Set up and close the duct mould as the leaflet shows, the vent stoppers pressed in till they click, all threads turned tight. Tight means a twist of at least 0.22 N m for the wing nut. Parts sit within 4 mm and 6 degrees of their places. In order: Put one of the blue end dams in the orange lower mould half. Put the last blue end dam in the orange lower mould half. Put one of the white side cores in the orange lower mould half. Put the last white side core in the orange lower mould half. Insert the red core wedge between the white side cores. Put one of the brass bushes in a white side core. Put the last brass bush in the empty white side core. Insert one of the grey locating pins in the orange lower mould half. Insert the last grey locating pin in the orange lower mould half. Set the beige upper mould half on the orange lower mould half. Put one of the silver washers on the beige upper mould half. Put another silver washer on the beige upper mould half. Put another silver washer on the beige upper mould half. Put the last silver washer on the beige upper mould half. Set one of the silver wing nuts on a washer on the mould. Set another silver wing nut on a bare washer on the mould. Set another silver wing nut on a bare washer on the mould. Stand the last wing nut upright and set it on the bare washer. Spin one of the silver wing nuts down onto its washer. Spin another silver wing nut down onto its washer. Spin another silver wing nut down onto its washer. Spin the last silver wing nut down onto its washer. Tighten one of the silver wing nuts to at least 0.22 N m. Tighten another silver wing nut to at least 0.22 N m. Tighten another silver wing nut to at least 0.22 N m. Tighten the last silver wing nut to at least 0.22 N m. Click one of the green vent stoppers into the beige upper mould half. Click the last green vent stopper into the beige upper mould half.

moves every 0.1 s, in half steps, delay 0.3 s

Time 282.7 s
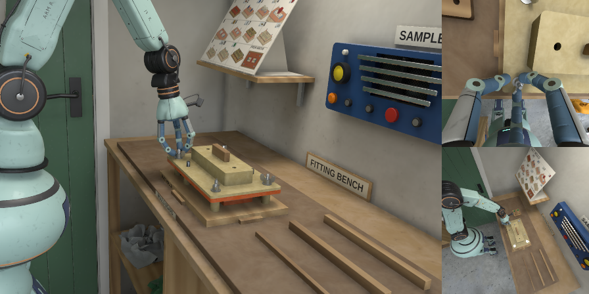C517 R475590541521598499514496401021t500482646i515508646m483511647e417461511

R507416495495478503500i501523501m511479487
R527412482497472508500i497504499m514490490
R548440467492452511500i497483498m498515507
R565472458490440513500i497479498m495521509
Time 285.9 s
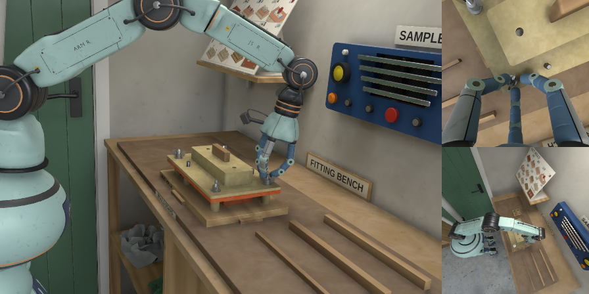C517 R532590498479598500550511586020t500482646i515509647m485509646e464497496

R506502501486560500500
R506502501486560500500t500501500
R504502501488560500500t500502500m498498501
R504502501488560500500t500503499
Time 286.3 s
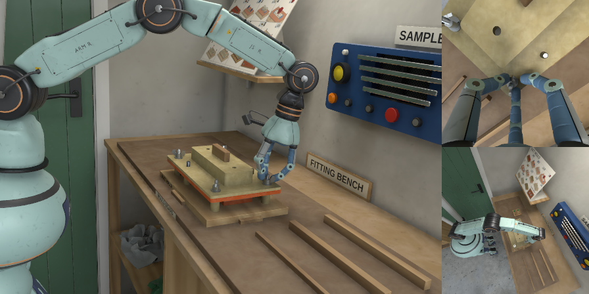C517 R533590499479598500580517557020t500480647i515509647m486510646e465499497

R504502501486560500500t500504499m497497501
R504502499486560500500
R506502499488560498500m496496500
R506502499486562498500t500505498m495495500
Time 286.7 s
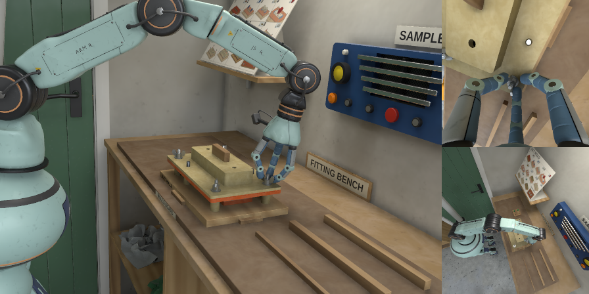C517 R534591498479598500597521515021t500480647i515509647m487511647e466500496

R504502499486562500500t500506498
R504502499486562500500t500507498m493495501
R507502497486562500500t500508497
R507502497486562498500t500509497
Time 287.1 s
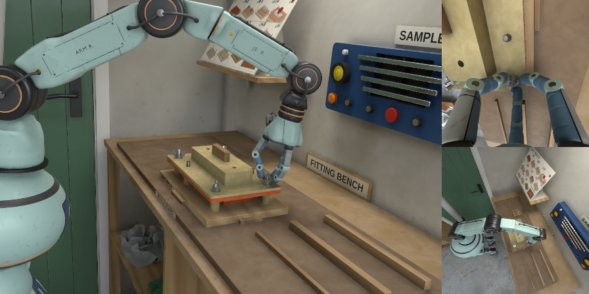C517 R535591498479598500591520464021t500479648i515509647m488512646e466501496

R505502497486560498500
R505502497488554498500t500511496m491493501
R507502497490544498500m488489501
R506502499494528499500t500512495m486488501
